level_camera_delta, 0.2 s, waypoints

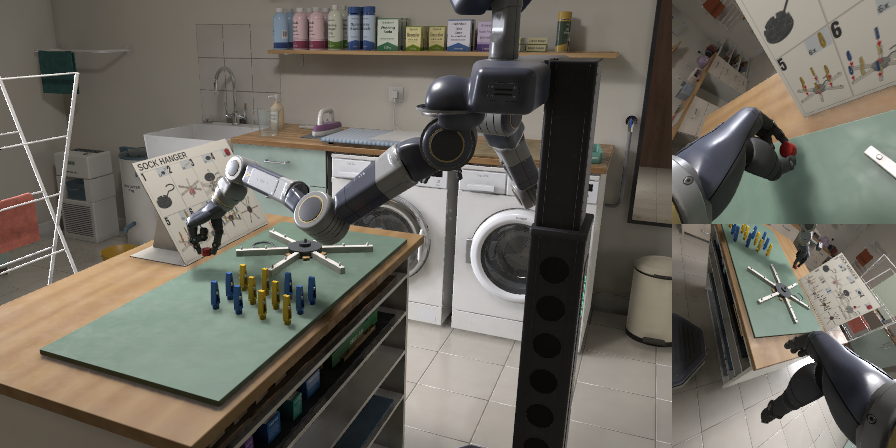R 311 431 1839, 0 100 0, -94 0 -33, 96, tips 15 -12 123, 21 106 124, 4 106 125, -13 107 122, -28 104 102. L -331 536 1513, 0 100 0, 99 0 -15, 10, tips 15 -29 124, 15 -64 125, 7 -44 68, -10 -40 60, -21 -40 55. Base. Camera 603, 0 30 95, 100 1 0

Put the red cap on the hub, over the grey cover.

R501500500 L550471523500500500490t501487497i502512497m500500498r500499498l500499499 B500500500
